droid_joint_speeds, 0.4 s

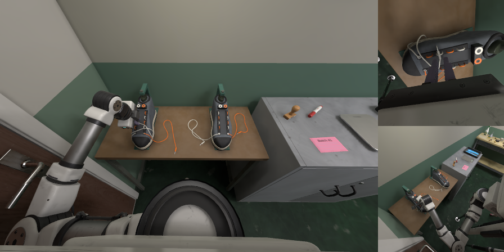R joints -97 74 75 120 104 86 -109, 660 267 130, 43 -2 -90, 90 1 43, 15. Torso joints 615. Base. Camera 246 1 601, 63 1 -77, 1 -100 0

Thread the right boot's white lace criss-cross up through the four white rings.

[-0.02, 0.01, -0.02, -0.01, -0.03, 0.01, 0.03, 0.87, 0.000, 0.000, 0.000, 0.000]
